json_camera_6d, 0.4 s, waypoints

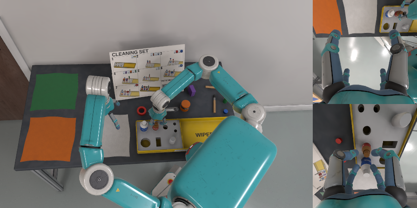R 2 82 1376, -7 48 87, -64 65 -41, 43, tips 0 -28 123, 29 0 123, 0 28 123, -28 0 123. L -205 46 1040, -8 48 87, 66 -63 41, 126, tips 0 73 123, 73 0 123, 0 -73 123, -73 0 123. Base. Camera 2167, 8 -48 -87
{"right": {"position": [0.002, 0.082, 1.376], "rotation": [0.767, 0.588, -0.258, -0.637, 0.652, -0.411], "gripper": 0.043, "thumb": [0.000, -0.028, 0.123], "index": [0.029, 0.000, 0.123], "middle": [0.000, 0.028, 0.123], "ring": [-0.028, 0.000, 0.123]}, "left": {"position": [-0.205, 0.046, 1.040], "rotation": [-0.750, -0.604, 0.269, 0.657, -0.634, 0.408], "gripper": 0.126, "thumb": [0.000, 0.073, 0.123], "index": [0.073, 0.000, 0.123], "middle": [0.000, -0.073, 0.123], "ring": [-0.073, 0.000, 0.123]}, "base": [0.000, 0.000, 0.000]}

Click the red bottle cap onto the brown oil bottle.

{"right": {"position": [0.003, 0.035, 1.408], "rotation": [0.767, 0.586, -0.260, -0.638, 0.653, -0.409], "gripper": 0.037, "thumb": [0.000, -0.024, 0.122], "index": [0.024, 0.000, 0.122], "middle": [0.000, 0.023, 0.122], "ring": [-0.023, 0.000, 0.122]}, "left": {"position": [-0.205, 0.045, 1.040], "rotation": [-0.750, -0.604, 0.268, 0.656, -0.634, 0.409], "gripper": 0.126, "thumb": [0.000, 0.073, 0.123], "index": [0.073, 0.000, 0.123], "middle": [0.000, -0.073, 0.123], "ring": [-0.073, 0.000, 0.123]}, "base": [0.000, 0.000, -0.001]}
